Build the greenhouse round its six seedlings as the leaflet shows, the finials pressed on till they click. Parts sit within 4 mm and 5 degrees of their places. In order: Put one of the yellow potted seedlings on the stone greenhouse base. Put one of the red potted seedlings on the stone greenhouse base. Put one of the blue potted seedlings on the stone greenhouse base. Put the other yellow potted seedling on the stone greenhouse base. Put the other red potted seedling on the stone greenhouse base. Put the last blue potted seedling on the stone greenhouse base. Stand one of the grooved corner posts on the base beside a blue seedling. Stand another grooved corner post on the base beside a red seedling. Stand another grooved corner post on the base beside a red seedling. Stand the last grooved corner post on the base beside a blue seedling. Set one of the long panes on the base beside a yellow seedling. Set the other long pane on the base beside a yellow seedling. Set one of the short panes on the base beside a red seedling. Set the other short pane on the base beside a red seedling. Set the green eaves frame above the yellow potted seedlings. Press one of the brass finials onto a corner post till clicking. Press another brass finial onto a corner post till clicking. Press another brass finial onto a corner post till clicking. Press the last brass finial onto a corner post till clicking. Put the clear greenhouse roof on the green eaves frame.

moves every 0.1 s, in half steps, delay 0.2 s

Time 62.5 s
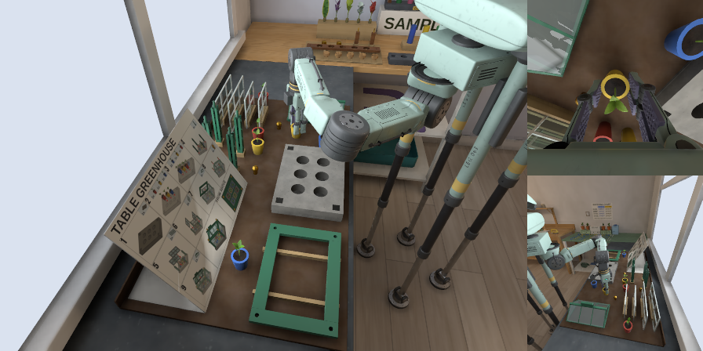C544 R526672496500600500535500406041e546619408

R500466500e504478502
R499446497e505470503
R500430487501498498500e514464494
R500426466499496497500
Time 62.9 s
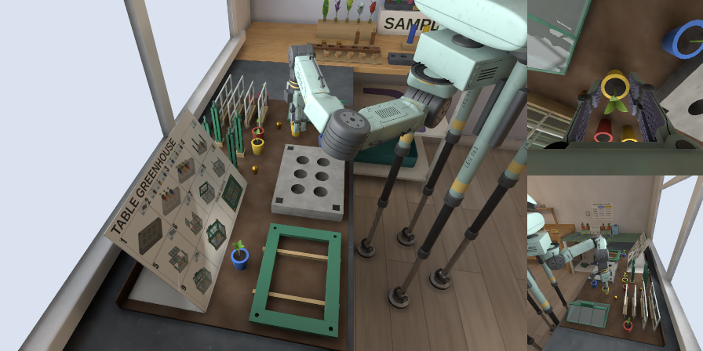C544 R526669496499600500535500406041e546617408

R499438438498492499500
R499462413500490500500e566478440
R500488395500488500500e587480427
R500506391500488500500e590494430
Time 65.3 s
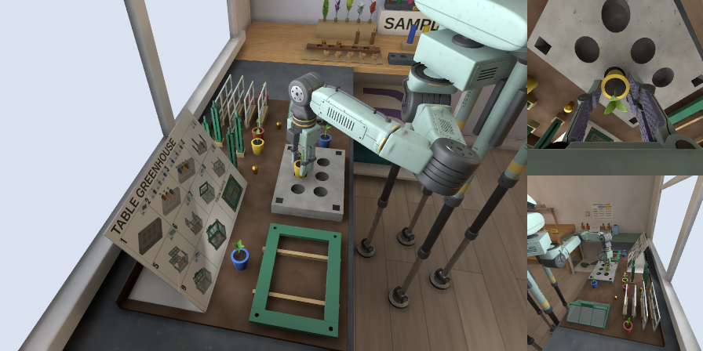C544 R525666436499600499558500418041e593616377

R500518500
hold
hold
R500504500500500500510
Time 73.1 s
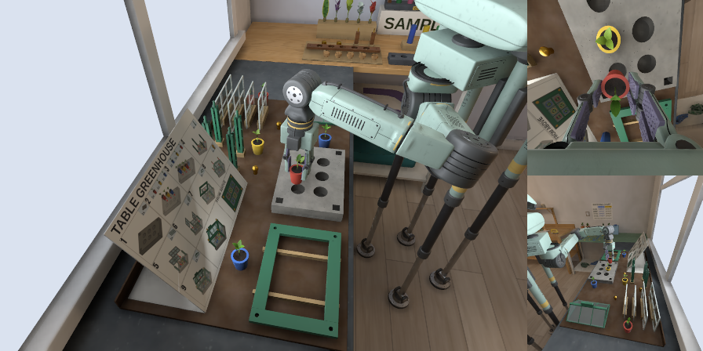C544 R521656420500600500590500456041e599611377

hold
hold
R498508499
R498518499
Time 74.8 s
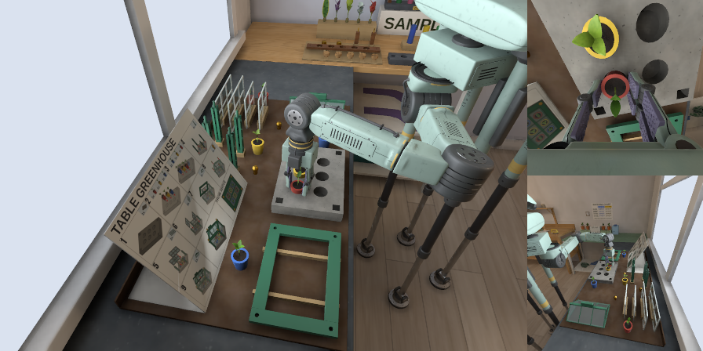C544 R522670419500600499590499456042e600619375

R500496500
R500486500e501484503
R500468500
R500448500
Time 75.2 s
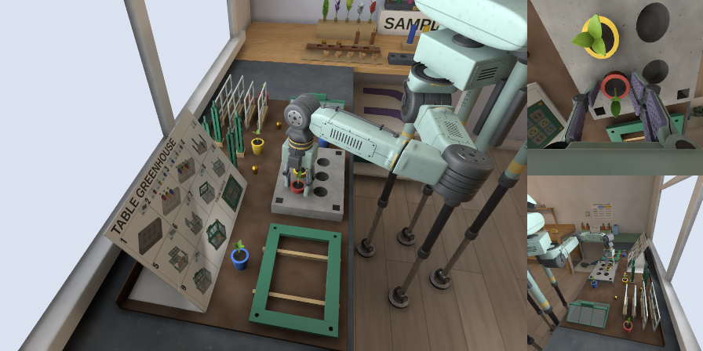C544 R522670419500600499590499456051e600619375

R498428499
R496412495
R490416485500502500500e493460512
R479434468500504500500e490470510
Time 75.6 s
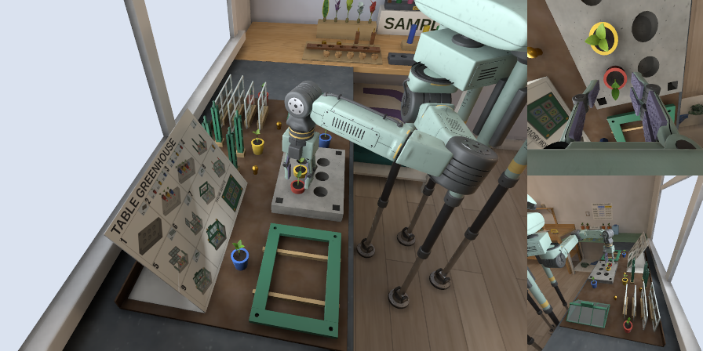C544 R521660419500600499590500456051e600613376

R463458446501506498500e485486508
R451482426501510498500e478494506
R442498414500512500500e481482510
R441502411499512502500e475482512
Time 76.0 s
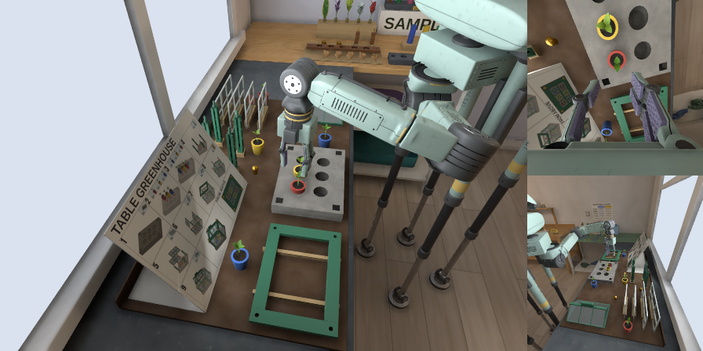C544 R517645413500600500589500454051e597607378

R439502410499512502500e465498511
R438504408499512502500e453508511
R437508407497512501500e447512514
R437510409497510501500e442512519
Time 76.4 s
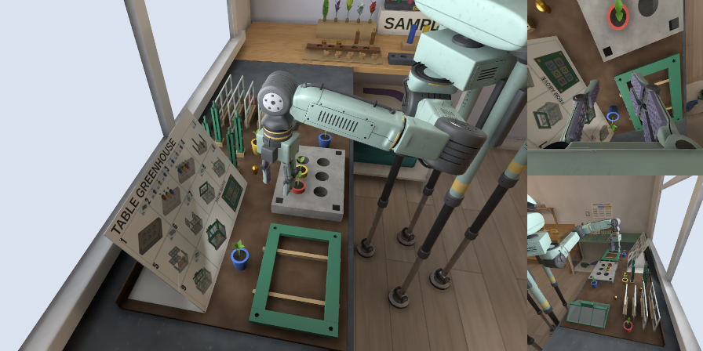C544 R505645395501600501584500446051e591605380

R438514412497510501500e437510525
R442522414498512504500
R449530422496510503500
R462538441497508501500
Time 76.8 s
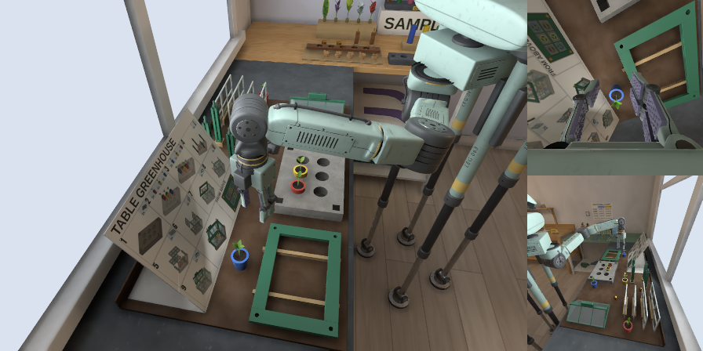C544 R493646378501600501580500441051e578607385

R473540461
R485534481
R493522492
hold
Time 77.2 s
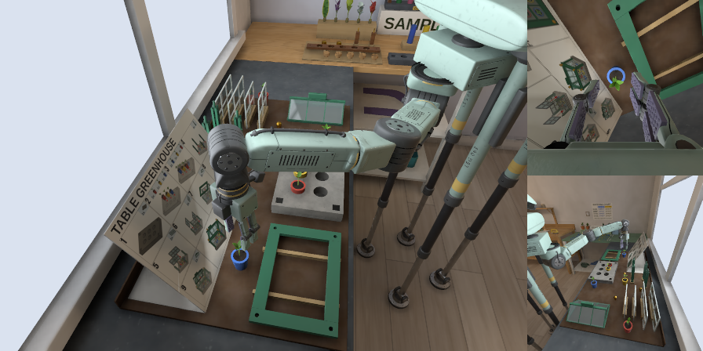C544 R483653363501600501576500435051e566612390

hold
hold
R499510497499502502511
R499520497
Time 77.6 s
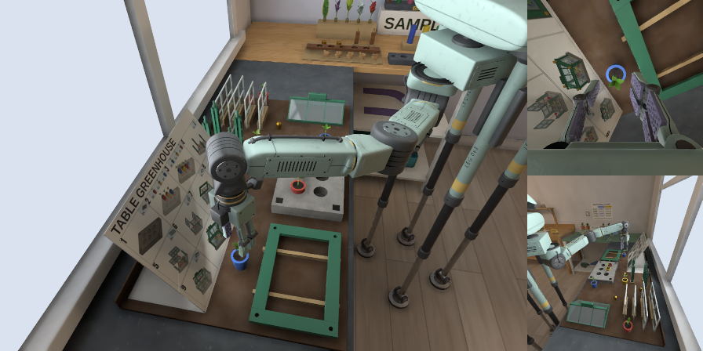C544 R482656362500600500576500435051e566613390

R501538498
R501550498
R501556498e510522490
R501550498
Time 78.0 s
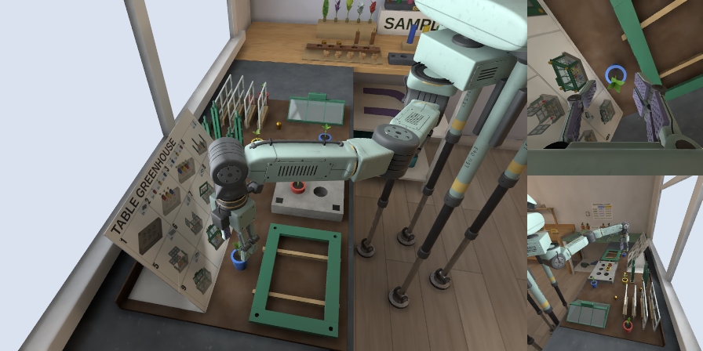C544 R482660362499600500575500434062e567616389

R500536500
R500524500
R500512500
R500504500
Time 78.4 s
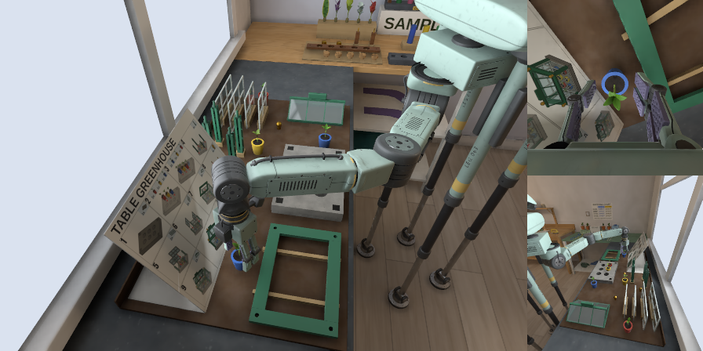C544 R482670362500600500576500434062e569620387

hold
hold
R500500500500500500460
R500500500500500500460
R500500500500500500460
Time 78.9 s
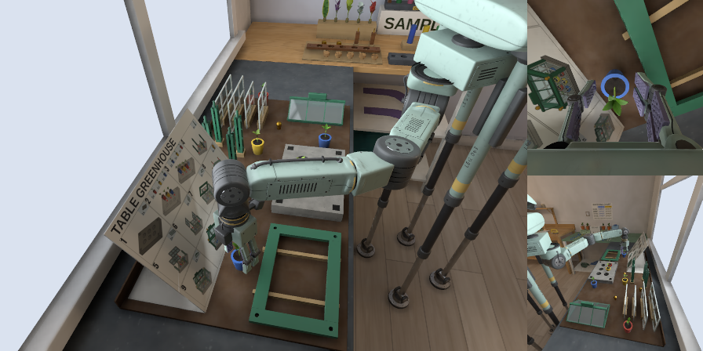C544 R482672362500600500575500434062e569621387

R500500500500500500460
R500500500500500500460
R500500500500500500490
R500500500500500500490
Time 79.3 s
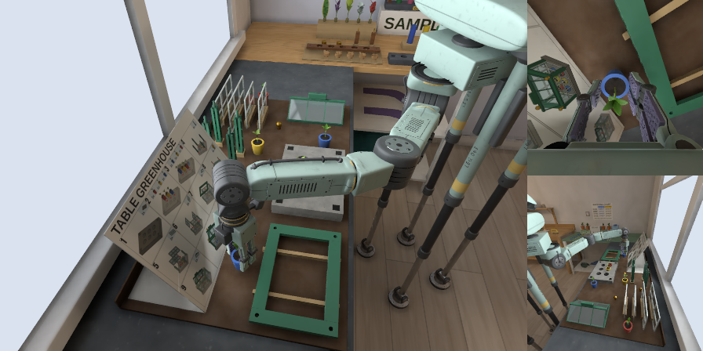C544 R482672362500600500575500434043e569621387

R500500500500500500490
R500494500
R500484500
R502464501
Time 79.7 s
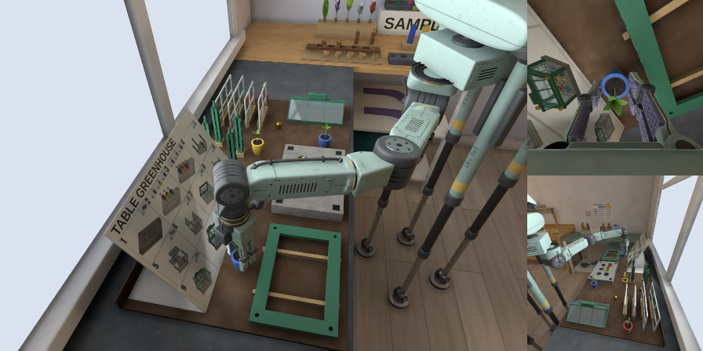C544 R482672362500600500575500434041e569621387

R501442503
R508424515
R517414536e518452501
R530420559e540452490
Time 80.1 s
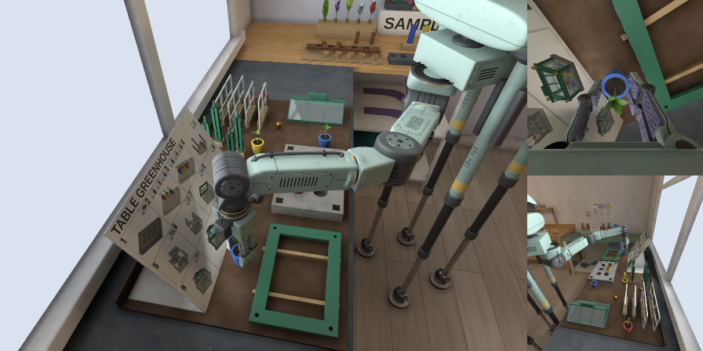C544 R482665362499600500576500434041e569618387

R540442581e553464481
R547468594e555480478
R552482601e552486480
R553486604e547488484
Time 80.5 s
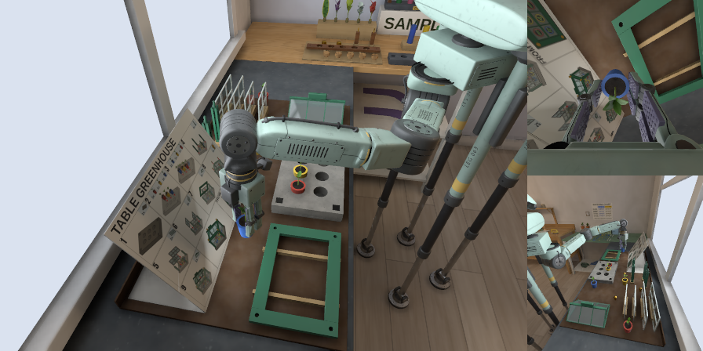C544 R488649373499600499575500434041e576609385

R551486603e538490489
R552488605e532490492
R552488605e524486497
R552488605e518482501
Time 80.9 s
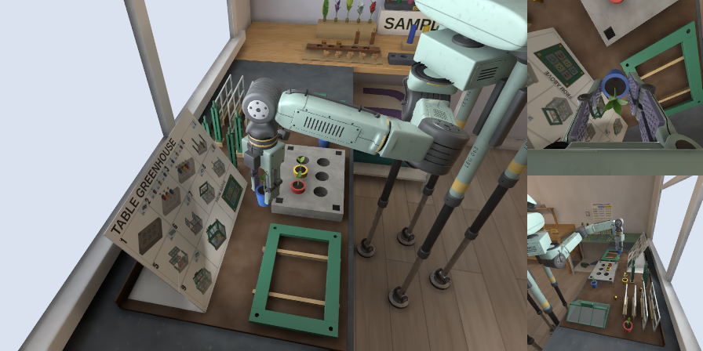C544 R499646394499600499575500434041e587606382

R552488605e512482502
R551486603e507482504
R550488604e502480508
R550490604e496478512
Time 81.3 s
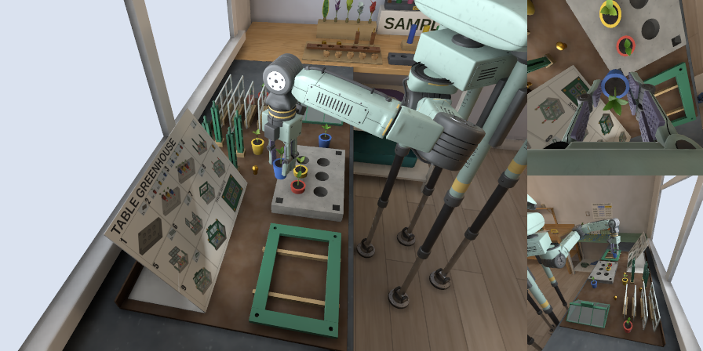C544 R510643416499600499575500434041e591602381

R552494605e491478513
R548512596e485486510
R540540585e483498507
R529562561e481512501
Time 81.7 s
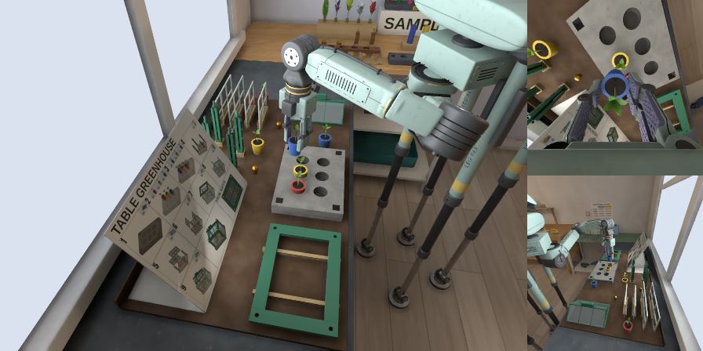C544 R521641438499600499575500434041e591597383

R517572536e485524494
R508564518e490524493
R503544506
R503526504
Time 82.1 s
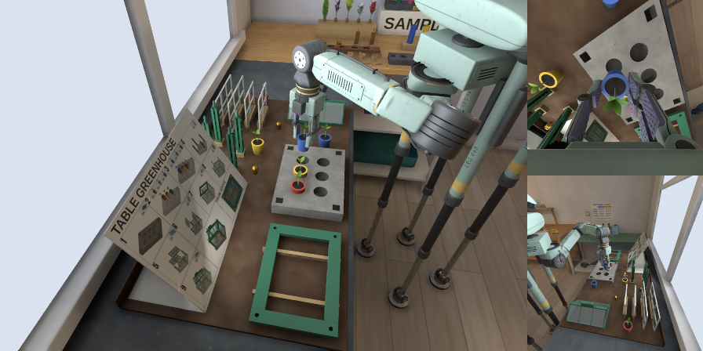C544 R528652451500600499575500434041e588599384

hold
R500502500
hold
hold
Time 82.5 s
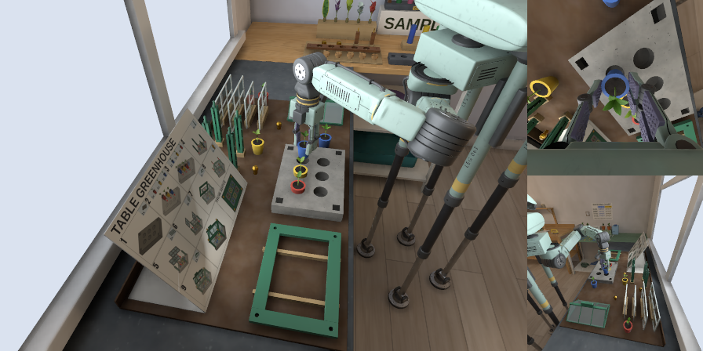C544 R528659452500600500575500434041e587601383

R498508499
R498518499
R498530499
R498536499
R500538500
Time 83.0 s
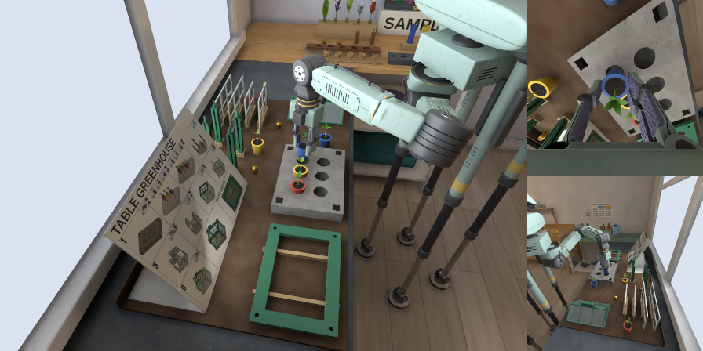C544 R528660452500600500576500434041e587602383

R500534500
R500526500
R500516500
R501508498
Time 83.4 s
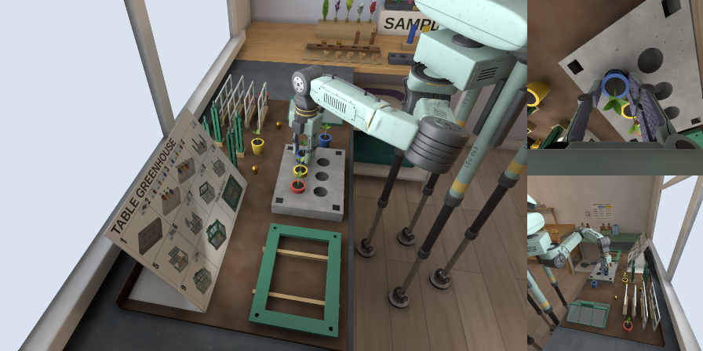C544 R528668452500600500576500434041e586606382

hold
hold
R500504500498500499510
hold
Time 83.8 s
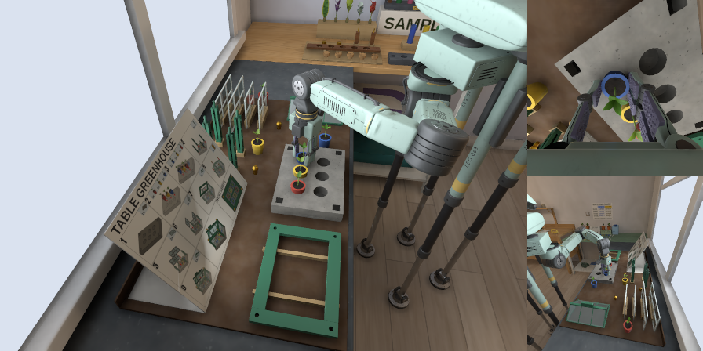C544 R528670452499600500575500434041e586607382

hold
hold
R500494500e504490502
R500484500
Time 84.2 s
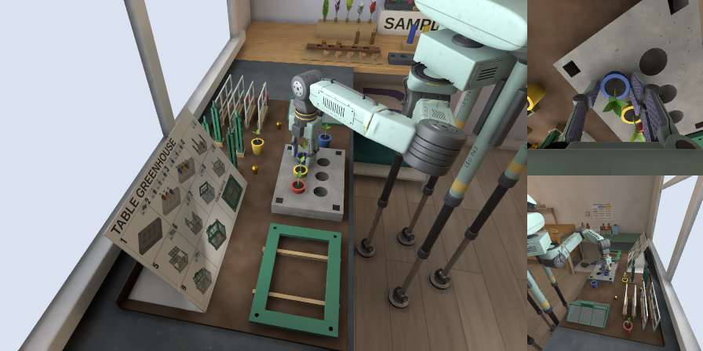C544 R528671452500600499576500434051e585607382

R500468500
R500448500
R497428501
R494410503500502500500e504460514
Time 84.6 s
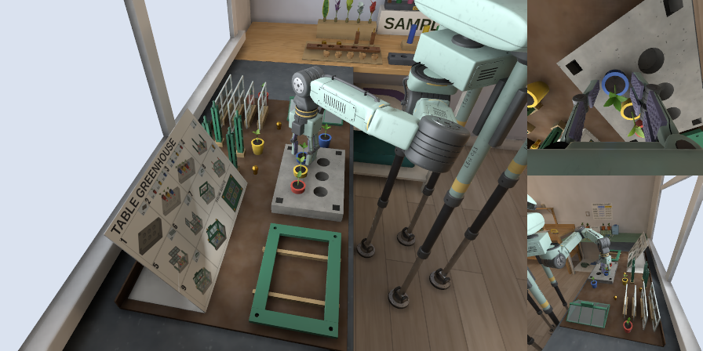C544 R528667452500600499575500434051e586605382

R483414511497506501500
R466432520495514504500
R446460532492522507500e430506528
R430482542490530510500e417518532
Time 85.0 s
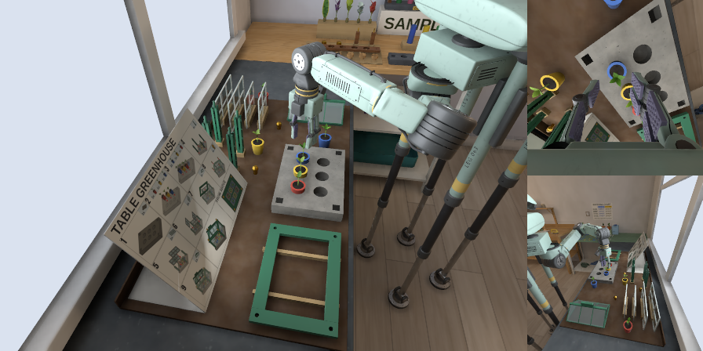C544 R526650453499600499574500433051e586597385

R420500548489532512500
R416504550490534515500
R418510551491534516500
R419518549491534516500
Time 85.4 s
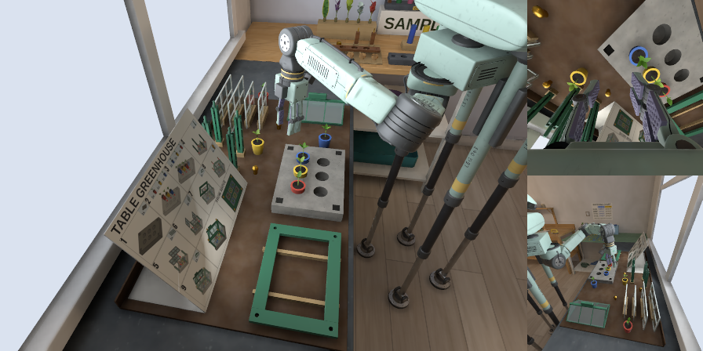C544 R513645461492599493560499420051e571598393

R427530543492530514500
R444542533496524512500e467516523
R463544523497516510500
R483534511
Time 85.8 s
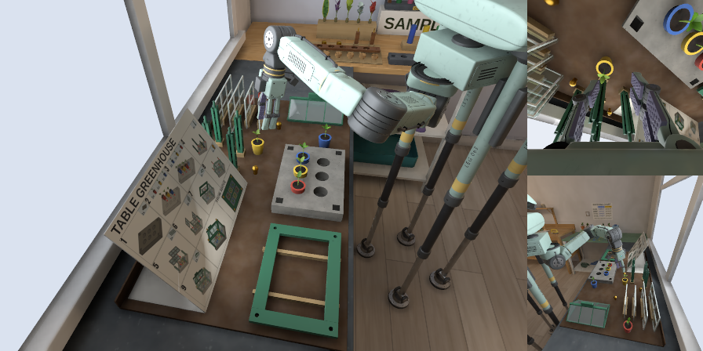C544 R496648471480598490540499408051e558600402

R495520504501502503500
R500510500
hold
hold
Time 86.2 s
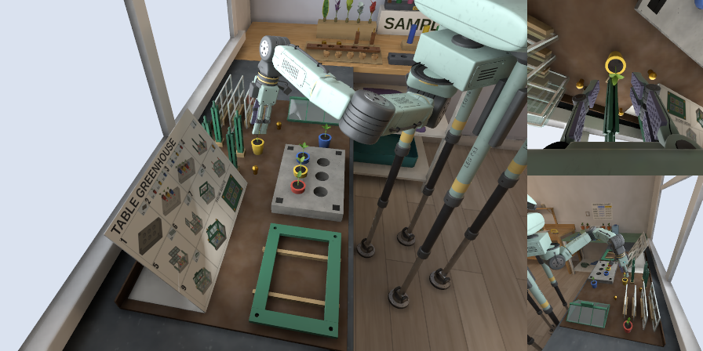C544 R491655474476597491533499406051e555603404

R500510500500500500511
R500520500
R501538498502500501500
R501550498
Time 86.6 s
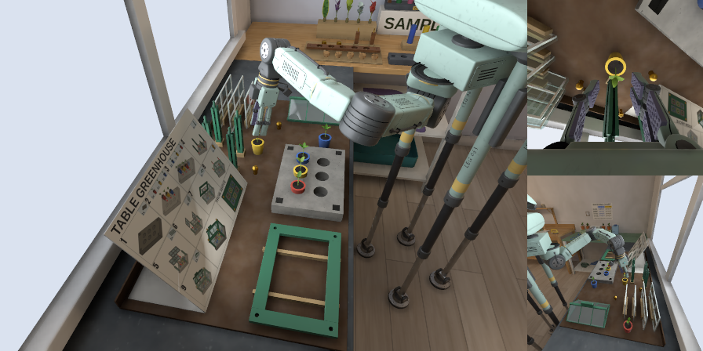C544 R491656474476597491533500406051e555603403

R501554498e497520494
R499546502
R500534500
R500524500
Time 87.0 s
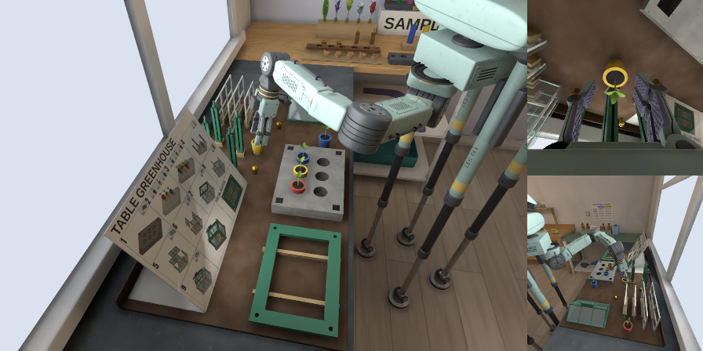C544 R491667473476597492533500406062e554608402

R500512500
R500504500
hold
hold
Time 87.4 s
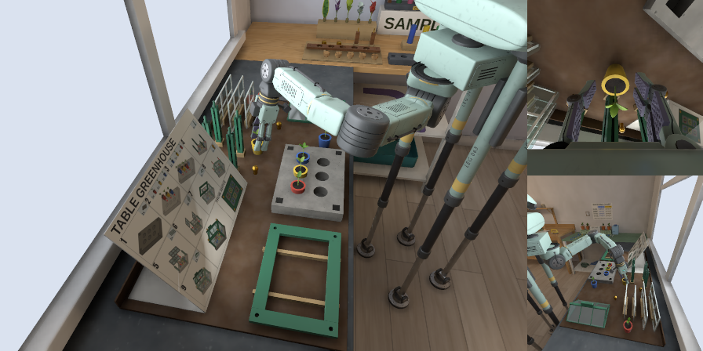C544 R491671474475597492533500406062e554610401

R500500500500500500460
R500500500500500500460
R500500500500500500460
R500500500500500500460
R500500500500500500460
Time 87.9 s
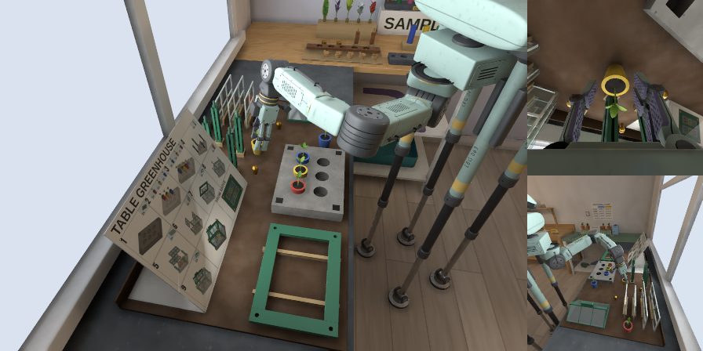C544 R491671474475597492533500406055e554610401

R500500500500500500490
R500500500500500500490
R500500500500500500490
R500494500
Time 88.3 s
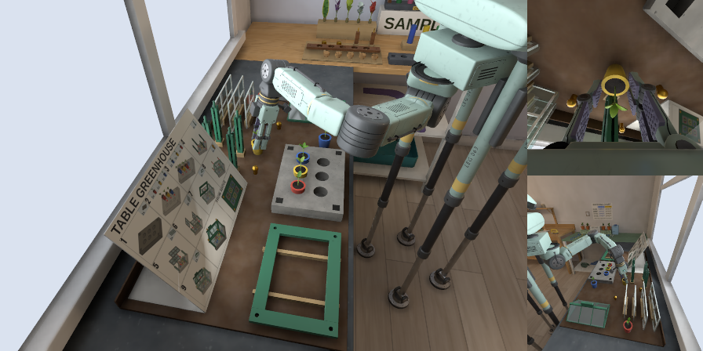C544 R491671473475597492533500406042e554610401

R502484501
R504464497500502500500
R508444493500504500500
R520426484500510500500e530466487
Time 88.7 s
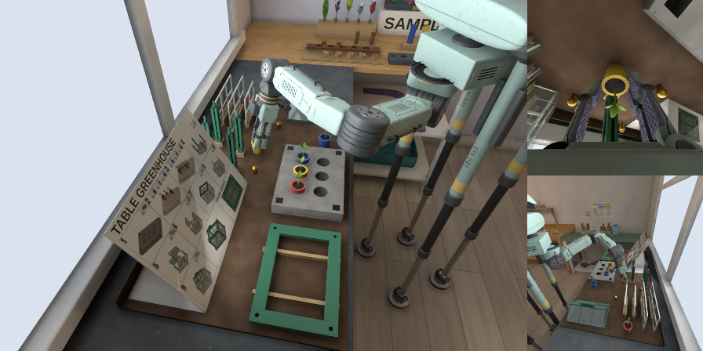C544 R491671474475597492533500406041e554610401

R537414470500516500500e548462474
R553418456500524500500
R566434445498530499500
R577452437498534499500
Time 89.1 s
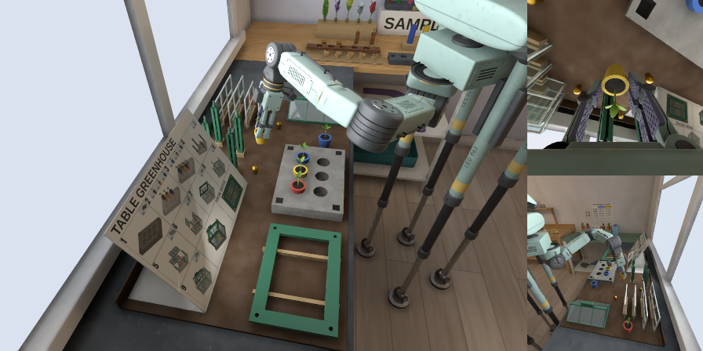C544 R495658471475596493528500404041e560604398

R584466432499536497500e595526438
R586476428499540497500e603536440
R589482428499540497500
R589486428499540497500
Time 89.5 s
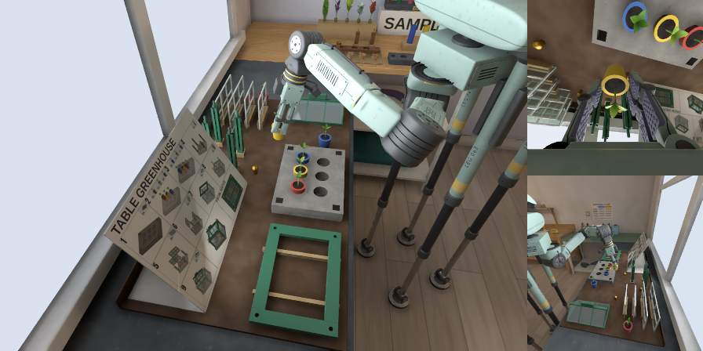C544 R509644459473596498506500400041e578605385

R589492428499540497500e615544464
R583512431499538497500e624540472
R570538442498532499500e605556482
R550560459498522499500e575572488
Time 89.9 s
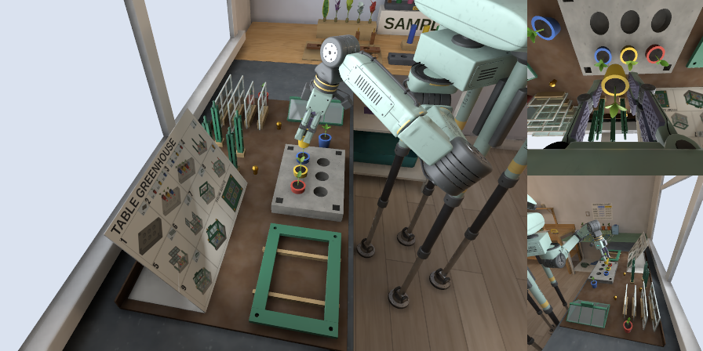C544 R527640444474596506477500403041e601616375

R531574476499514497500e548568494
R516564488
R506544497500502500500
R501522498
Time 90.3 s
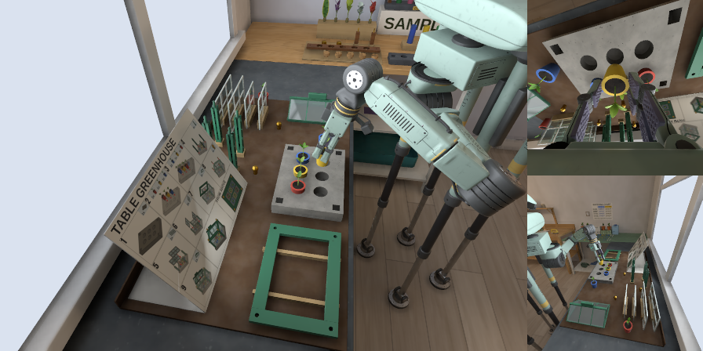C544 R541651433476597511457500410041e618629372

R500510500
R500502500
hold
hold
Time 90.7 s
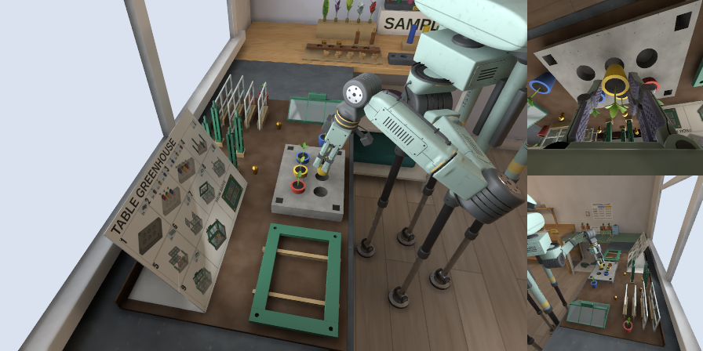C544 R542658432476597511457500410041e621634372

R499508502
R499518502
R499528502
R499536502
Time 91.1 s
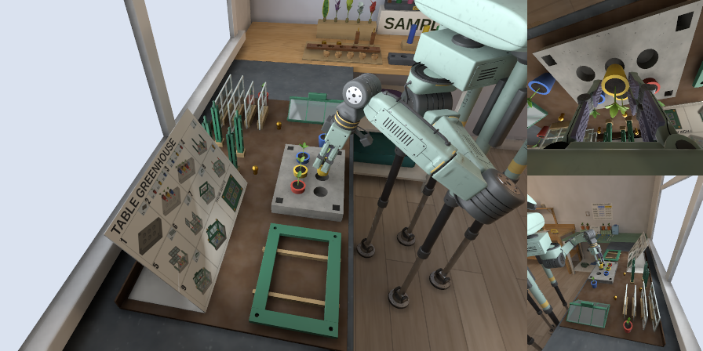C544 R542658432476597511457500410041e621634372

R499540502
R500536500
R500526500
R500516500
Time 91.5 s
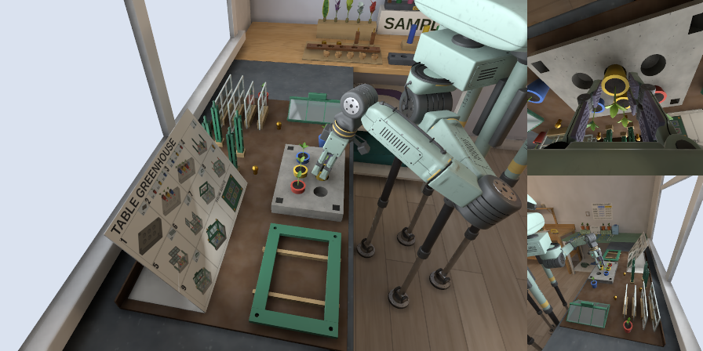C544 R541667433476597511457500410041e621639373

hold
hold
R500502500501500498510
hold
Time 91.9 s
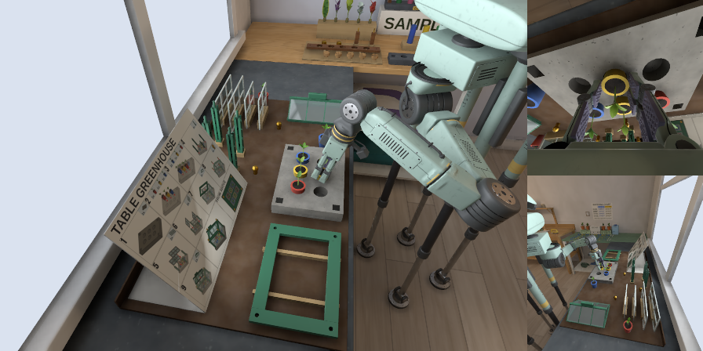C544 R541669433476596511457500410041e622642373

hold
hold
R500498500
R500490500
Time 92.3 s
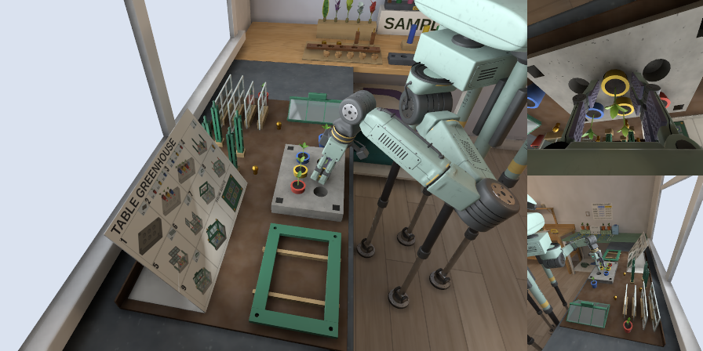C544 R541670433477597512457501410052e622642373

R500476500e499478497
R500454500
R500434500
R499414506500502500500
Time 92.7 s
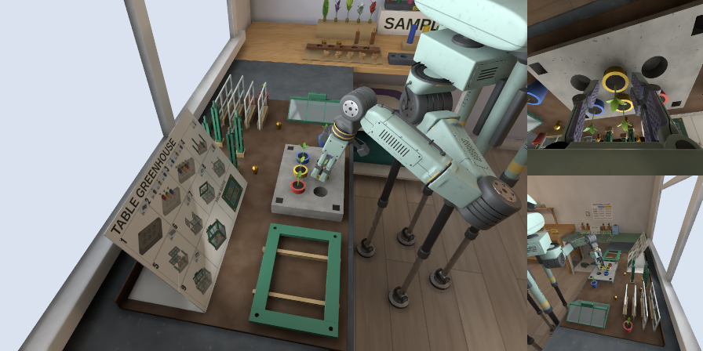C544 R541666433477597512457501410052e622640373

R494408515498506499500
R484422539498512499500e444430504
R476446562499520497500e422438510
R468472585498526495500e400446517
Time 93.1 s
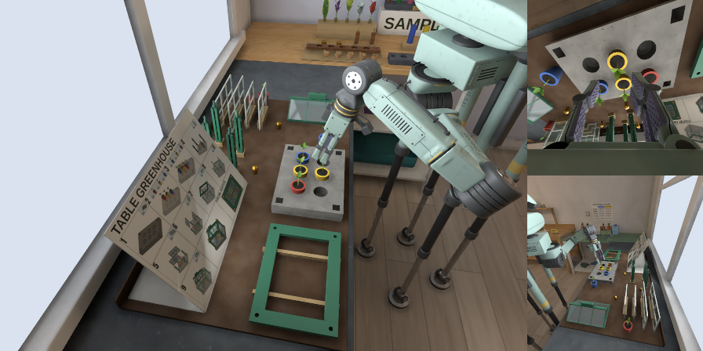C544 R541648435477597511454500411052e616629372

R461488602497532494500e381450527
R457496609496534495500e375456537
R459496605497532496500e382464546
R458496607497534496500e381468556
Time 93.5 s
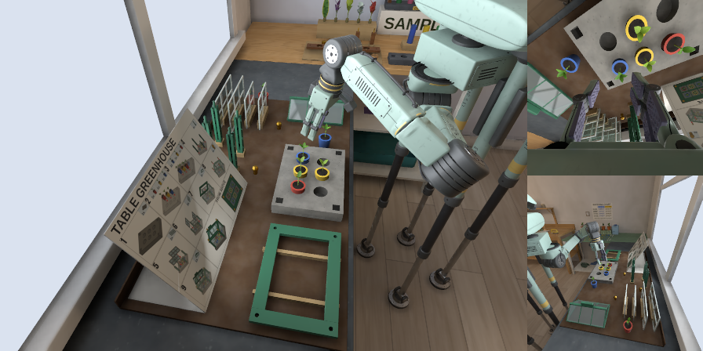C544 R534643454484598513438500422052e596616376

R458496607496534495500e385470565
R457498609495534497500e391470575
R458496607495534497500e399474582
R460496603496532498500e410478588
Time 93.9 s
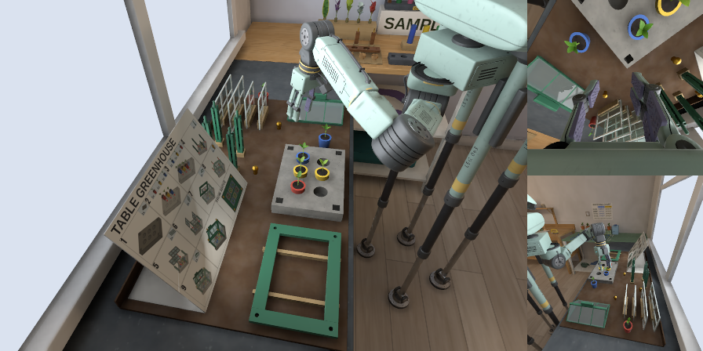C544 R526642473490599513422500437052e571609388

R458496607496534498500e413484594
R456496608496534500500e421486600
R457496604496532500500e430490605
R459496605494532499500e438490610
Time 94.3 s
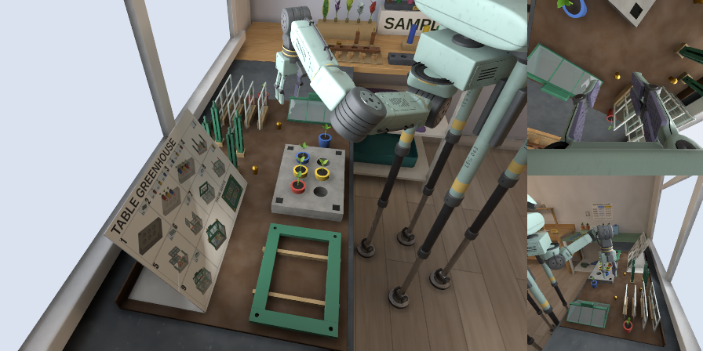C544 R517641499496599511408501461052e551604407

R458496607494534499500e446494614
R456496606495534502500e455496617
R457498604495532502500e464500617
R456500606495532502500e472502624
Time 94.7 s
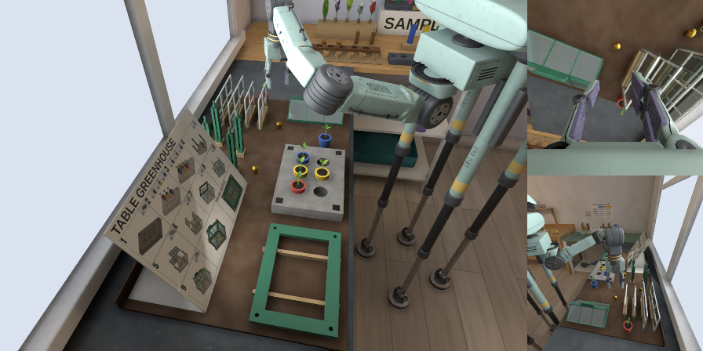C544 R508640521500600506401501484052e537601431

R457506602495532502500e481506619
R461528590496530503500e486518606
R468550576496524503500e490526586
R476568553498516504500e491532554
